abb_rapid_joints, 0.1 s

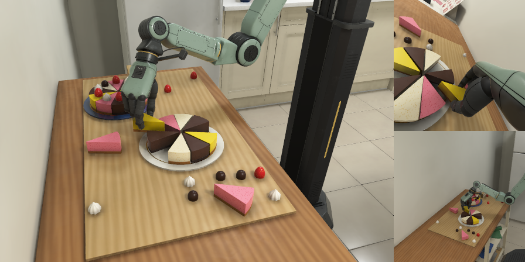R joints -12 24 91 24 -85 -38, 653 219 71, 1 0 -100, 59 81 1, 20, tips 19 29 148, 20 84 150, 8 53 80, -14 50 71. Torso joints 692. Base. Camera 753 1066 579, -25 -80 -55, -96 29 1
MoveAbsJ [-11.7,24.1,90.7,24.1,-85.5,-37.6], vmax, fine, tool0;
g_MoveTo 20.2;
Set_thumb [19.5,29.1,148.2];
Set_index [20.2,83.9,149.6];
Set_middle [8.2,52.8,79.9];
Set_ring [-14.0,50.3,70.7];
Set_torso [692.0];
Set_base [0.0,0.0,0.0];

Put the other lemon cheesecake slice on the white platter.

MoveAbsJ [-12.0,22.8,89.7,23.7,-83.2,-38.1], vmax, fine, tool0;
g_MoveTo 5.6;
Set_thumb [19.6,32.2,147.6];
Set_index [20.5,80.6,149.0];
Set_middle [8.1,52.8,79.8];
Set_ring [-14.1,50.4,70.6];
